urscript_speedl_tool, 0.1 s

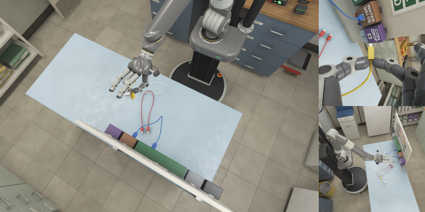R -176 798 330, -42 55 -72, -58 -77 -26, 5, tips 0 -17 158, 30 95 176, 0 11 161, -30 95 176. Base. Camera 1162, -6 95 31, 100 6 0

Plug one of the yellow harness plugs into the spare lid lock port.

speedl(in_tool([0.065, -0.033, -0.007, -0.17, -0.14, -0.06]), a=5)
rq_move(255)
set_thumb([0.000, 0.000, 0.000])
set_index([0.000, 0.000, 0.000])
set_middle([0.000, 0.018, 0.015])
set_ring([0.000, 0.000, 0.000])
set_base([0.000, 0.000, 0.00])
